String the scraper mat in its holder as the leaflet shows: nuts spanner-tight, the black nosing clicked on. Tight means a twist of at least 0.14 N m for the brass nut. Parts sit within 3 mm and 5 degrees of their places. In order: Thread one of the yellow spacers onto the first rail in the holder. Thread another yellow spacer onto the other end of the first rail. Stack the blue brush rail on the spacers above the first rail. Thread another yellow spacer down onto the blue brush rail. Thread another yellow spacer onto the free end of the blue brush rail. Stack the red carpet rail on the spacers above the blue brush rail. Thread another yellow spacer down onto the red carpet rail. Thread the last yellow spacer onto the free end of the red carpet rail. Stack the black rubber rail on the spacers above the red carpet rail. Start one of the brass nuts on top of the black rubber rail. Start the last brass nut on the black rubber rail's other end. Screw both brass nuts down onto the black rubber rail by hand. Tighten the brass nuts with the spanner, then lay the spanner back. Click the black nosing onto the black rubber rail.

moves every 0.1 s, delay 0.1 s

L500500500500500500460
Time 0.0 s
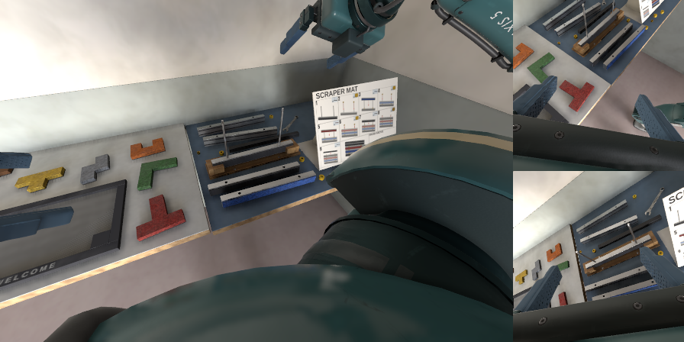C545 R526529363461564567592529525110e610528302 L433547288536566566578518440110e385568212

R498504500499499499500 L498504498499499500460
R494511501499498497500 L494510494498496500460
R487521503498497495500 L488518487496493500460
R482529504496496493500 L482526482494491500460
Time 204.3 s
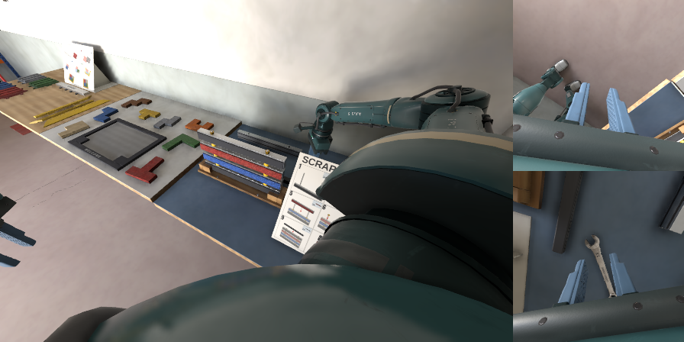C545 R557634389498600500492500600032e590545330 L391590282501600500499500600026e378545208

R505520499500496498500
R501510500
hold
R500500500
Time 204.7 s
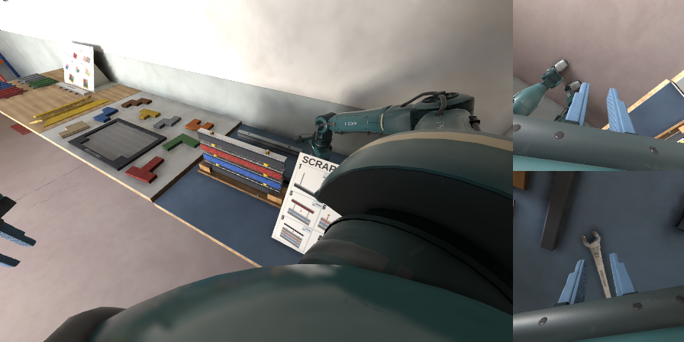C545 R559639389500600500488500599032e589547331 L391590282501600500499500600026e378545208

hold
R500501500
R502505499
R505511499
R507517499
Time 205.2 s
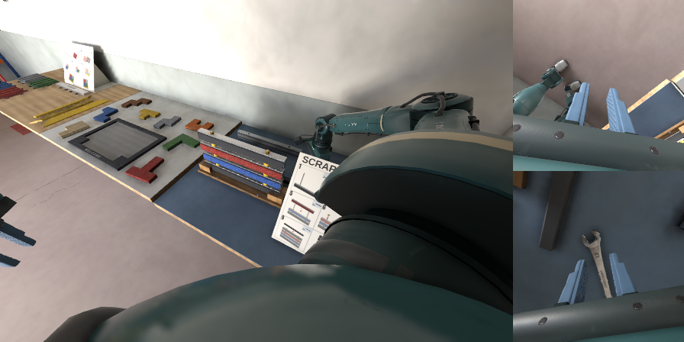C545 R560642389500600500488500599032e588547331 L391590282501600500499500600026e378545208

R507520498
R506519498
R504516499500499500500e494503504
R502512500
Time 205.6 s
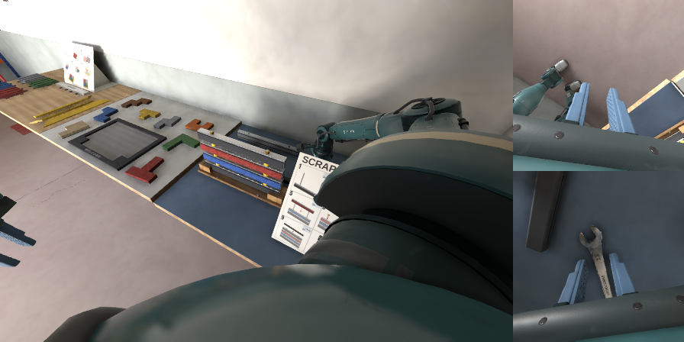C545 R562650388500600499488501599032e586550332 L391590282501600500499500600026e378545208

R501507501
R501505499
hold
R500502500500500500468
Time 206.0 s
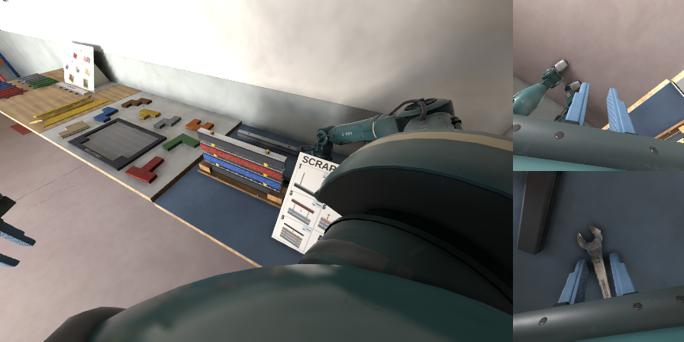C545 R563651388500600500487500599032e585550333 L391590282501600500499500600026e378545208

hold
hold
hold
hold
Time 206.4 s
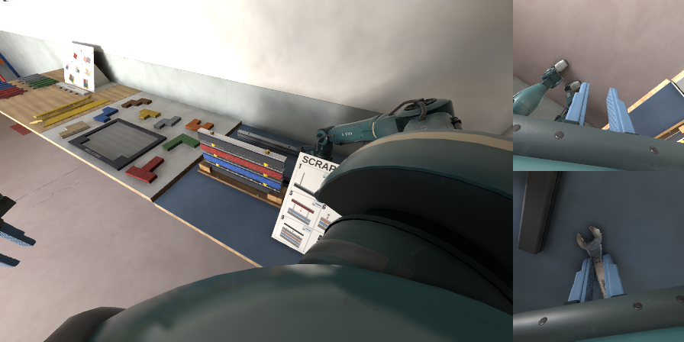C545 R563651388500600499487500599015e585550333 L391590282501600500499500600026e378545208

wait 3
R499493500
R499484500
R497473499500497500500
R493467498500493500500
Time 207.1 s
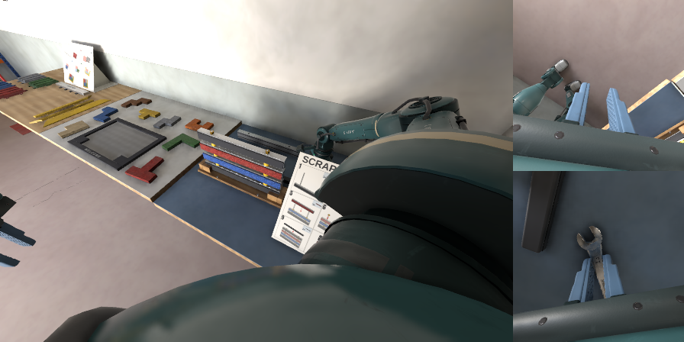C545 R562647388500600500487500599015e588547331 L391590282501600500499500600026e378545208

R486466497500488500500
R480469497500484500500
R477473497500482500500
R477476497500482500500
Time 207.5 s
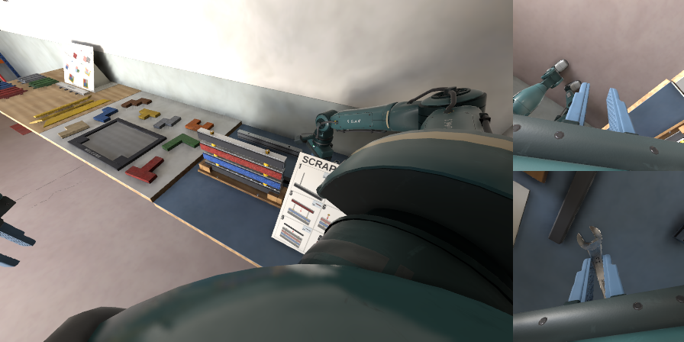C545 R556633387500600500468500595015e591543329 L391590282501600500499500600026e378545208

R476476498500482500500
R475475498500482500500
R473473499500482500500
R471471500500482500500
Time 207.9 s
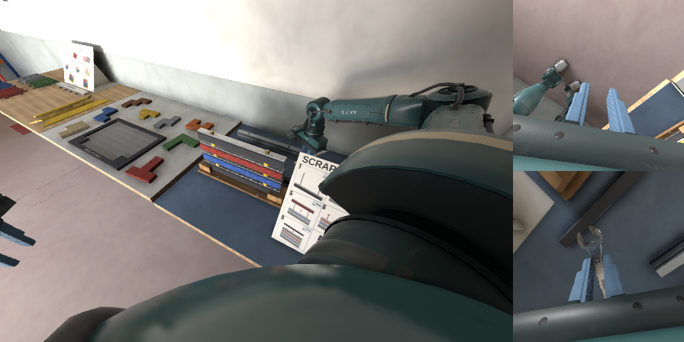C545 R547624386500600500446500584015e590543330 L391590282501600500499500600026e378545208

R470469500500482499500
R468467501500482500500
R466466501500482500500
R466466501500482500500
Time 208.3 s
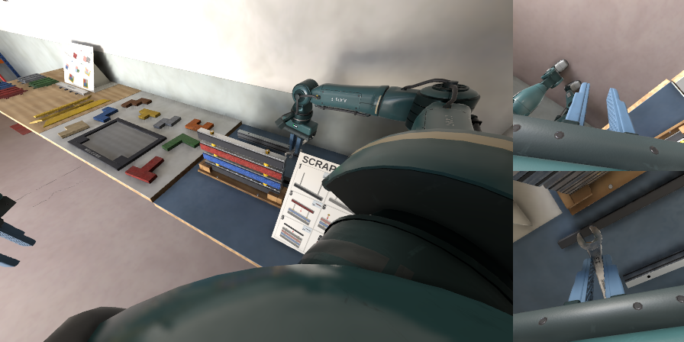C545 R532608386500600500423500564015e584543334 L391590282501600500499500600026e378545208

R465468501500482500500
R465472500500482500500
R465478498500482500500
R467484497500482500500e477496512
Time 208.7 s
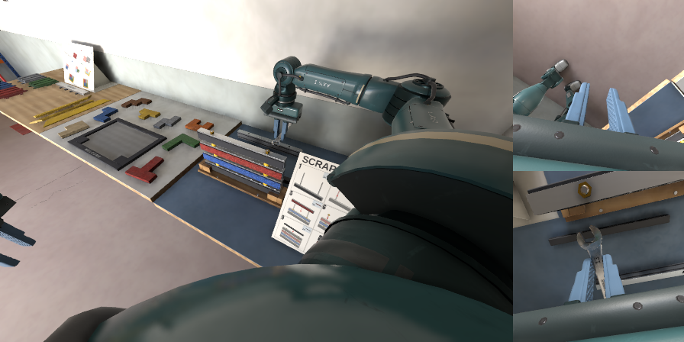C545 R516595386500600500409500540015e574543340 L391590282501600500499500600026e378545208

R469492494500483500500
R472499492500485500500
R481507491500489500500
R490511491500494500500
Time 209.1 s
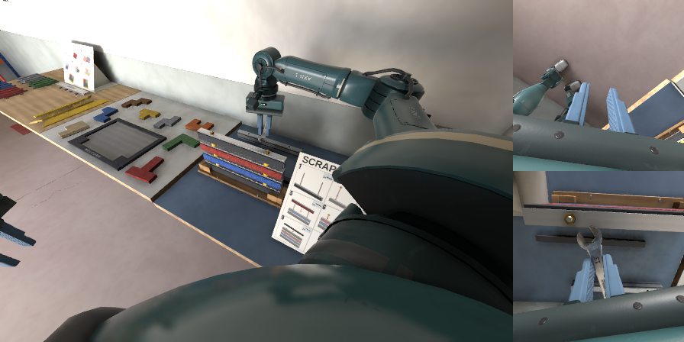C545 R504593383500600500402500517015e567543343 L391590282501600500499500600026e378545208

R497509494
hold
hold
hold
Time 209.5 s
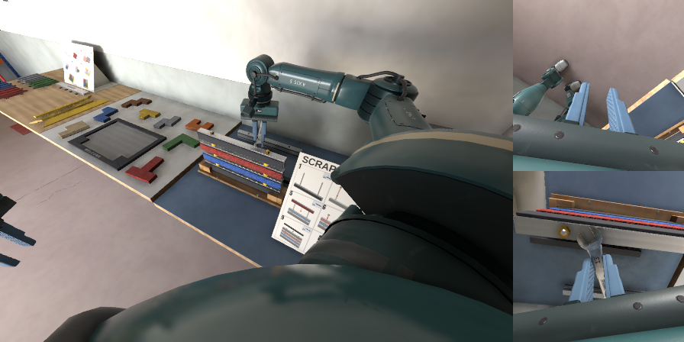C545 R502596381500600500401500514015e567544343 L391590282501600500499500600026e378545208

R505501504500499500500
R510502507
R513505505
R512507500
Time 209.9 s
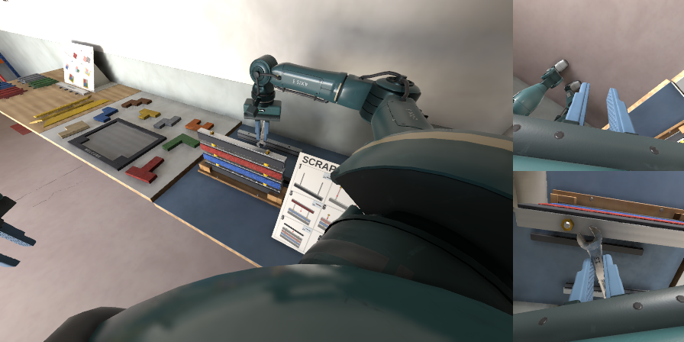C545 R506597383500600499401500513015e569544343 L391590282501600500499500600026e378545208

R508506496501499500500
R505504494
R502502494500500500500
R501500495
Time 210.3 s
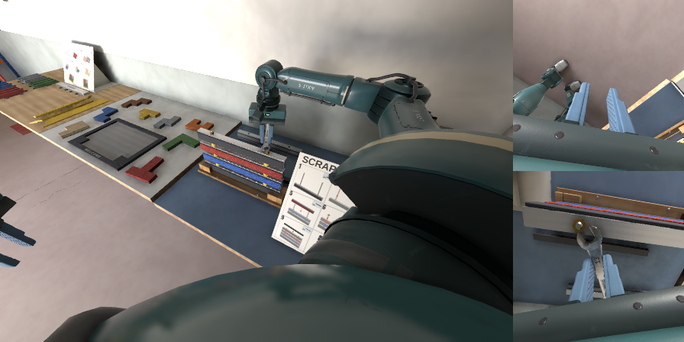C545 R508599381500600500401500513015e572544341 L391590282501600500499500600026e378545208

R501500494
R501500494
R501500494
R501499494
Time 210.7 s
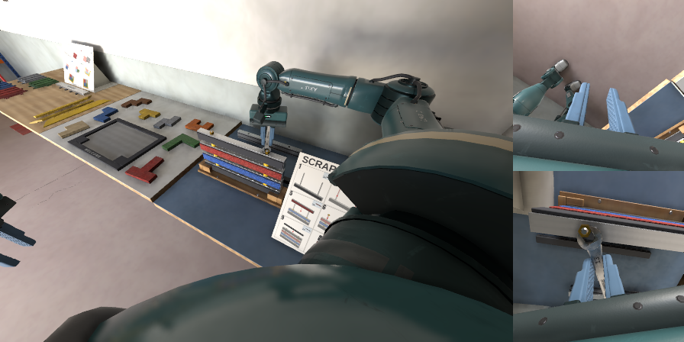C545 R509599378500600500401500513015e574544340 L391590282501600500499500600026e378545208

R501499496
hold
hold
hold
R500500500500503500500
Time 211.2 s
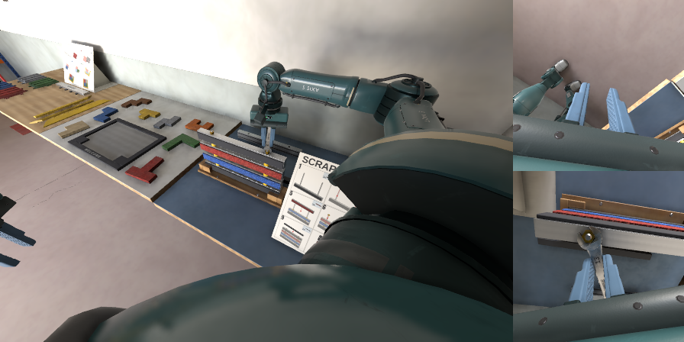C545 R509599377500600500401500513015e575544340 L391590282501600500499500600026e378545208

R501500500500506500500
R502500500500507500500
R502500500500507500500
R502500499500507500500
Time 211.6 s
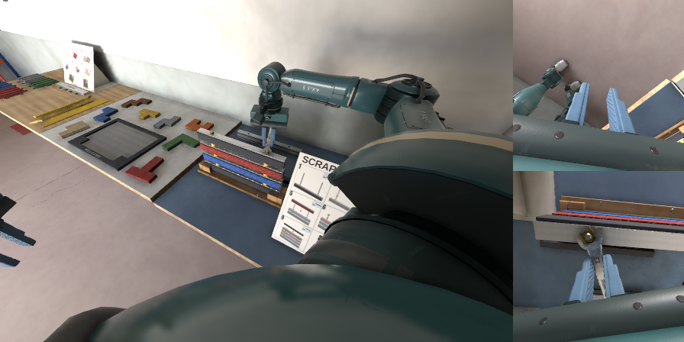C545 R510599377500600500402500521015e575544340 L391590282501600500499500600026e378545208

R502500499500507500500
R502500499500508501500
R502500500500508501500
R502500500500508500500
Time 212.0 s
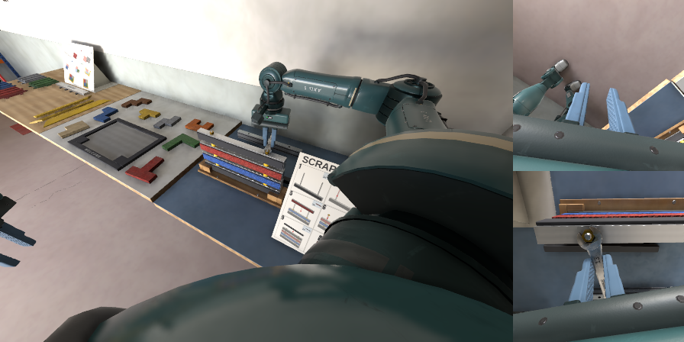C545 R511599377500600500405500531015e576544339 L391590282501600500499500600026e378545208

R502500500500507500500
R501500499500506500500
R501500499500504500500
R500500500500503500500
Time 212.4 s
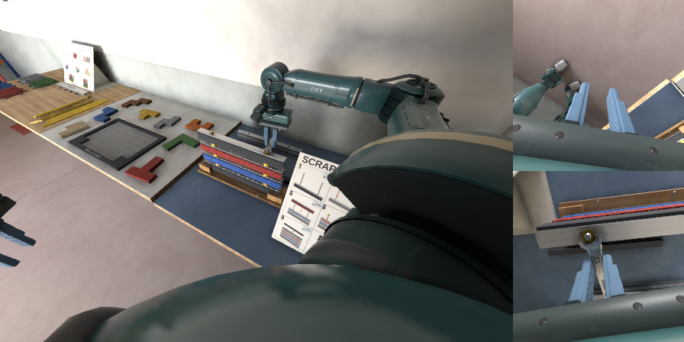C545 R512599377500600500408500538015e577544339 L391590282501600500499500600026e378545208

R501500500500503501500
R501500500500504500500
R500500499500504500500
R500500499500503500500
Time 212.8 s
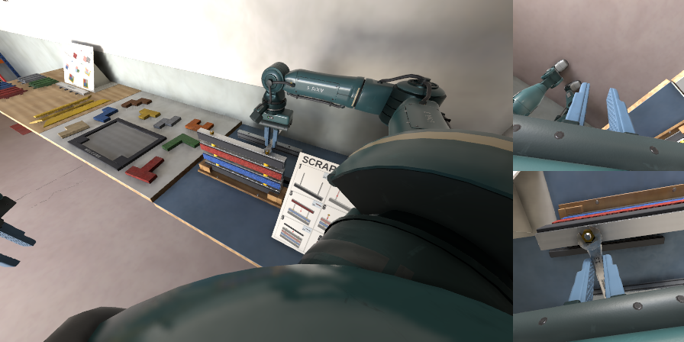C545 R512599377500600500409500542015e577544339 L391590282501600500499500600026e378545208

R500500500500503500500
R500500500500503500500
R501500500500504500500
R501500500500504500500
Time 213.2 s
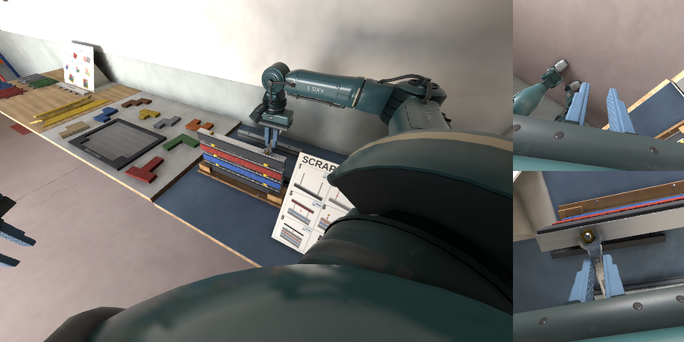C545 R512599377500600500410500544015e577544339 L391590282501600500499500600026e378545208

R500500500500503500500
R500500500500503500500
R500500499500504500500
R500500499500504500500
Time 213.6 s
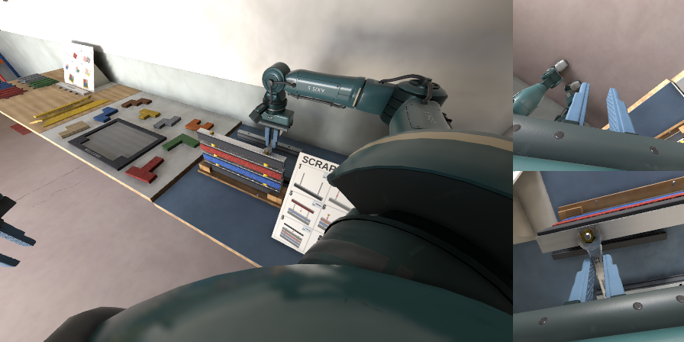C545 R513599377500600500412500547015e578544339 L391590282501600500499500600026e378545208

R500500500500503500500
R500500500500500500500
hold
hold
hold
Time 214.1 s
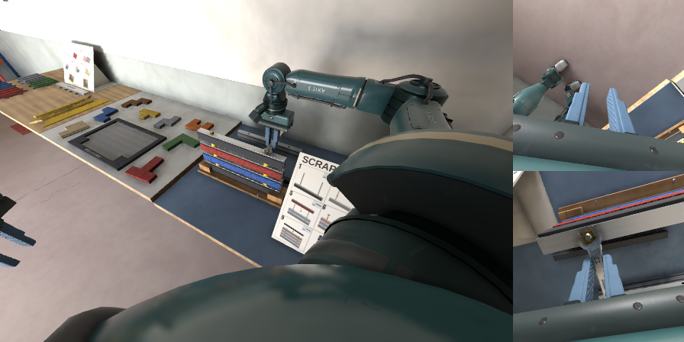C545 R513599376500600500413500549015e578544338 L391590282501600500499500600026e378545208

hold
R499494500
R499488500500501500500
R498484501500505500500
R496483502500510500500
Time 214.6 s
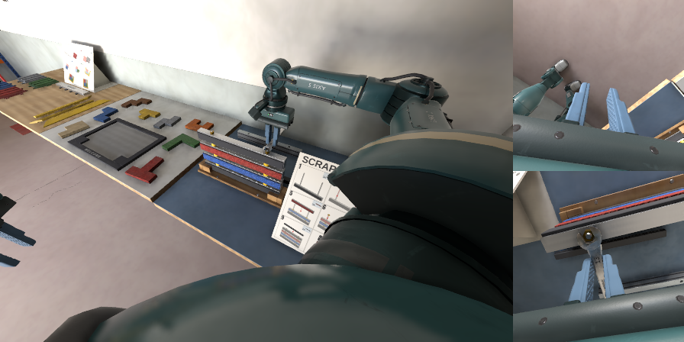C545 R512595377500600500414500551015e577543339 L391590282501600500499500600026e378545208

R493485503500515500500
R491488504500520500500
R490490505500524500500
R489491506500525500500
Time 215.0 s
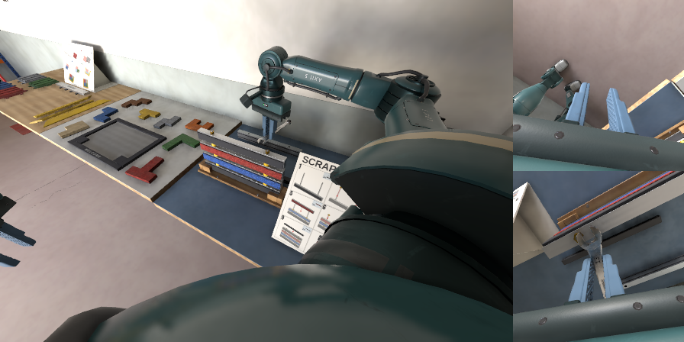C545 R509589378500600500432500574015e573542341 L391590282501600500499500600026e378545208

R487492506500524500500
R485493507500524500500
R483494508501525500500
R480496508501525500500
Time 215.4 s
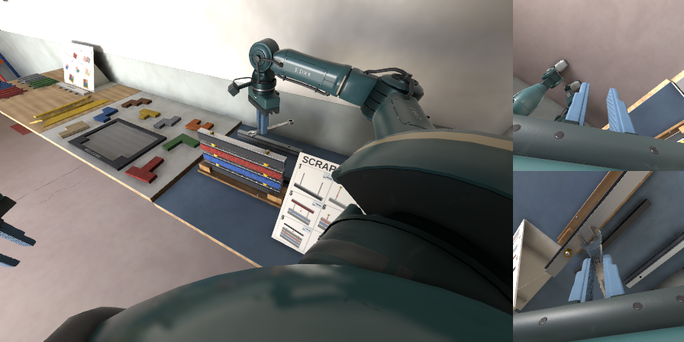C545 R502586381500600500464500593015e567543344 L391590282501600500499500600026e378545208

R477499509500524500500
R476501510500524500500
R476502510500525500500
R476503509500525500500
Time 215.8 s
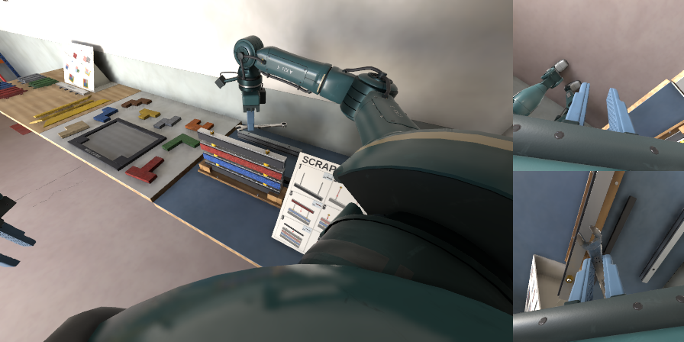C545 R492587385500600500500500600015e556543347 L391590282501600500499500600026e378545208

R477504509501524500500
R478505509501524501500
R478506509500525501500
R478508508500525500500
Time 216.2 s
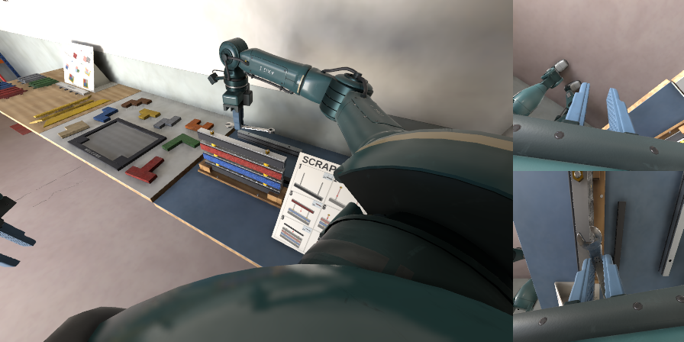C545 R484588389500600500532500595015e548544348 L391590282501600500499500600026e378545208

R478510508500523500500
R479511508500521500500
R484512507500515500500
R489512505501508500500
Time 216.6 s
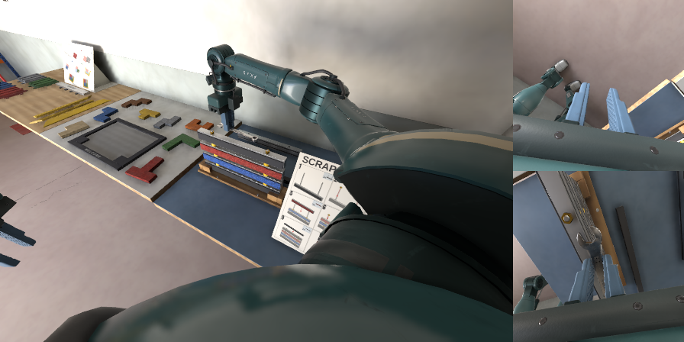C545 R474594392500600500563500578015e534546348 L391590282501600500499500600026e378545208

R494507503501503500500
R498502501500501500500
hold
hold
R501502493
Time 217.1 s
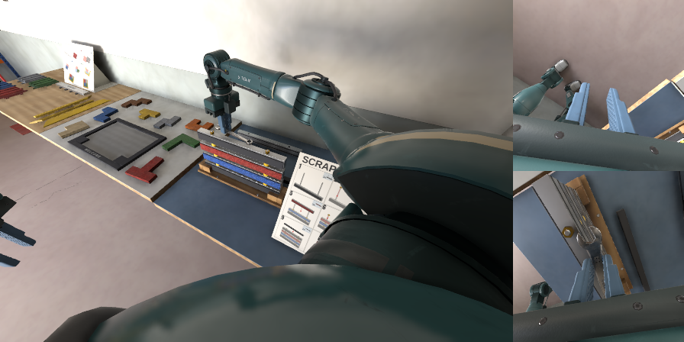C545 R472596393500600500565500576015e532546348 L391590282501600500499500600026e378545208

R502504488500499500500
R499507487500498500500e508500501
R496508490e503501500
R493507494
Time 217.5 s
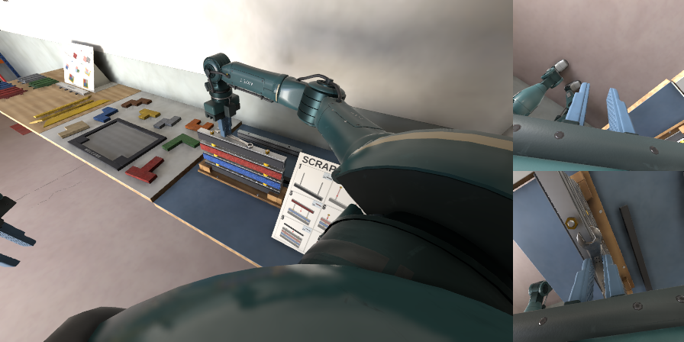C545 R472598389500600500564500577015e535547348 L391590282501600500499500600026e378545208

R493505498
R494502501
R495500502
R495500502
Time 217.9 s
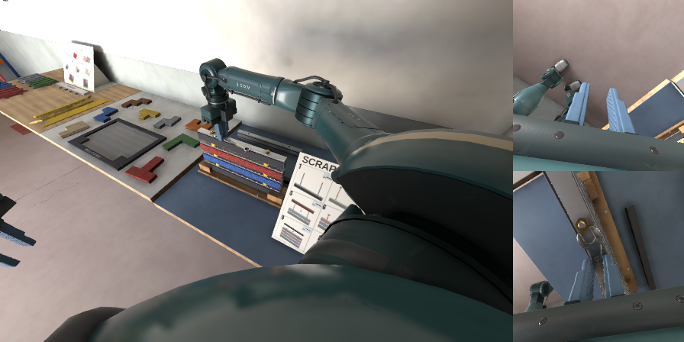C545 R470600388500600500564500577015e533548348 L391590282501600500499500600026e378545208

R493500503
R493500503
R494500503
R496500501
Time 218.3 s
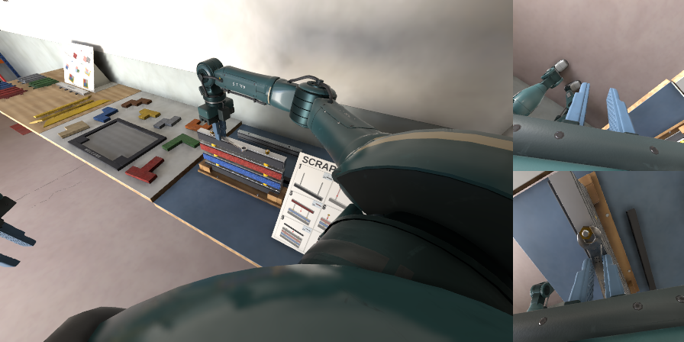C545 R467600389500600500564500577015e529547347 L391590282501600500499500600026e378545208

hold
hold
R499500499500502500500
R498500499500505500500
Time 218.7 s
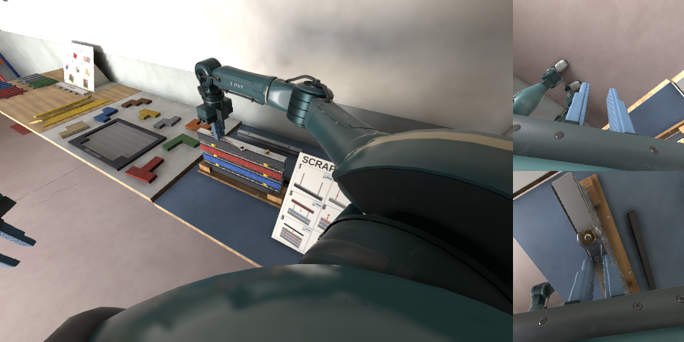C545 R466600389500600500564500577015e529547347 L391590282501600500499500600026e378545208

R498500498499507500500
R498500498499507500500
R498500498500507500500
R498500498500507500500
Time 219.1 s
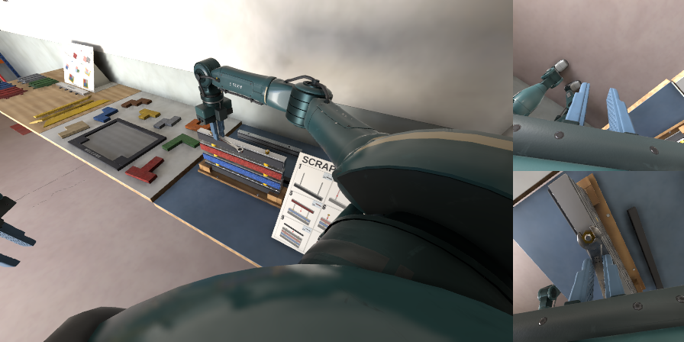C545 R466600389500600500571500570015e528547347 L391590282501600500499500600026e378545208

R498500498500507501500
R498500498500507501500
R498500499499507501500
R498500499499507500500
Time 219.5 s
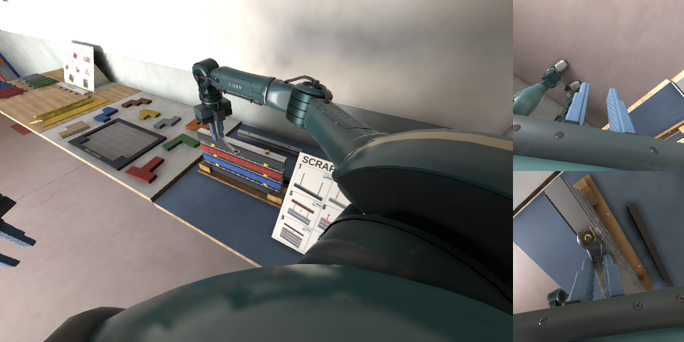C545 R465600388500600500577499564015e528548347 L391590282501600500499500600026e378545208

R497500498500507500500
R497500498500507500500
R498500498500507501500
R498500499500508501500
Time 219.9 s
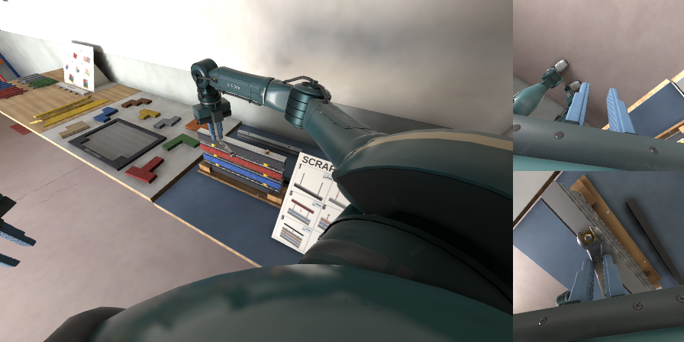C545 R464600387501600500584499554015e527548347 L391590282501600500499500600026e378545208

R498500499500508501500
R497500499500507500500
R497500498500507500500
R498500499500507501500
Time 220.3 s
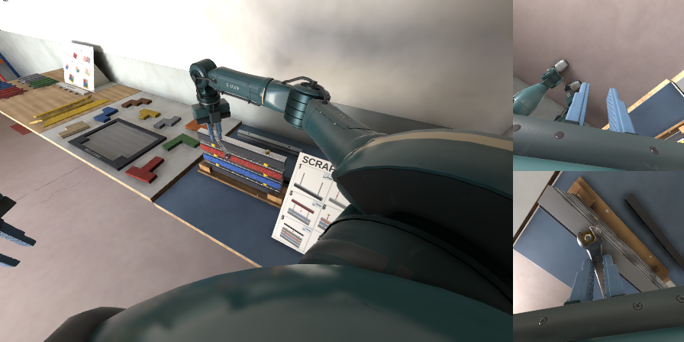C545 R463600387501600500589499545015e527548347 L391590282501600500499500600026e378545208

R498500499500508501500
R498500499500507501500
R498500499500505500500
R499500500500503500500
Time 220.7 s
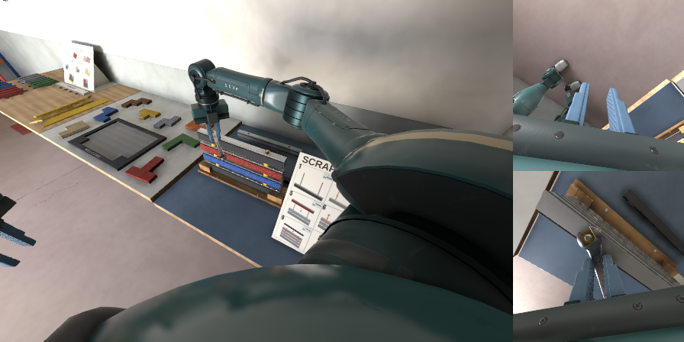C545 R463600386500600500593500537015e527548347 L391590282501600500499500600026e378545208

R499500500500503500500
hold
R499500500500503501500
R498500500500504501500
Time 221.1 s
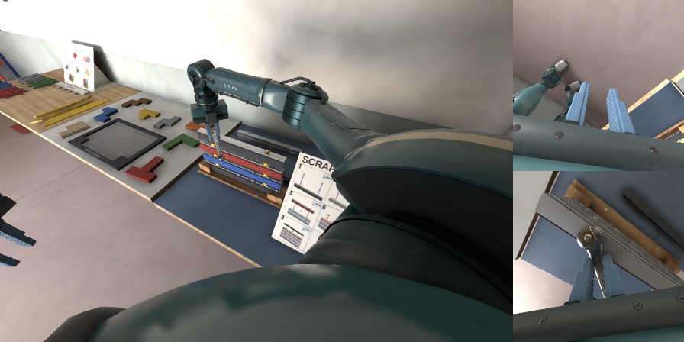C545 R462600386500600500594499533015e526548347 L391590282501600500499500600026e378545208

hold
R499500499500502500500
R498500499500503500500
hold
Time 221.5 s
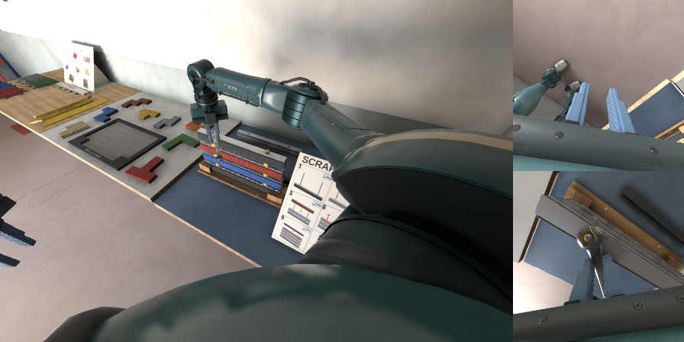C545 R462600386500600500596500529015e526548347 L391590282501600500499500600026e378545208

R499500500500502501500
R499500500500503501500
R498500500500505500500
R498500499500506500500
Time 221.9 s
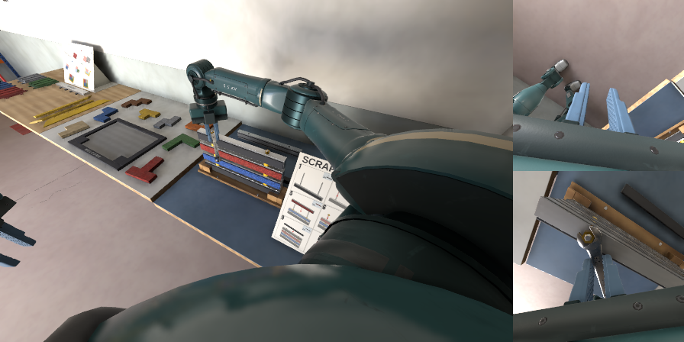C545 R462600386500600500597500525015e525548346 L391590282501600500499500600026e378545208

R497500499500507501500
R500500500500500500500
hold
hold
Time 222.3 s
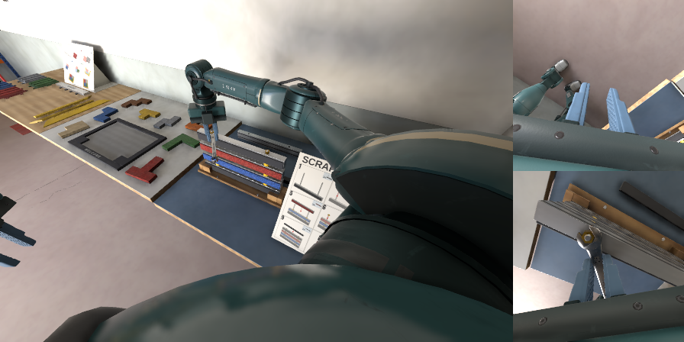C545 R461600386501600500598499522015e525548347 L391590282501600500499500600026e378545208

hold
hold
R500494500
R501488500500499500500
R507484501500496500500
